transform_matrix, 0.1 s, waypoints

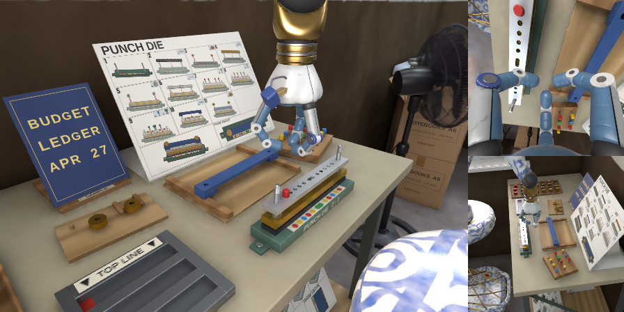R 436 -93 902, 1 0 -100, 97 -25 0, 21, tips 0 -19 132, 16 9 132, -16 9 132. Base. Camera 158 301 1126, 65 -61 -44, -69 -72 -2
matrix: 0.251 0.968 0.005 0.436 0.968 -0.251 0.002 -0.093 0.003 0.005 -1.000 0.902; gripper: 0.021; thumb: 0.000 -0.019 0.132; index: 0.016 0.009 0.132; middle: -0.016 0.009 0.132
base: 0.000 0.000 0.000

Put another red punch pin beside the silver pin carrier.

matrix: 0.247 0.969 -0.002 0.481 0.969 -0.247 0.001 -0.158 0.000 -0.002 -1.000 0.899; middle: -0.016 0.010 0.132
